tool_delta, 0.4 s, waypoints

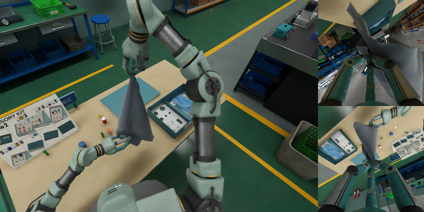R -78 402 507, -18 98 13, -94 -21 28, 0, tips 0 -5 148, 8 5 149, -6 4 149. L -128 816 441, 76 28 58, -60 -1 80, 1, tips 0 4 148, 8 -7 148, -9 -7 148. Base. Camera 1062, 4 77 64, 100 -5 0

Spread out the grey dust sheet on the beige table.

R499498499499501490509t500515492i482489487m519489487 L496512453502508501501t500486492i485511490m516511490 B500500500
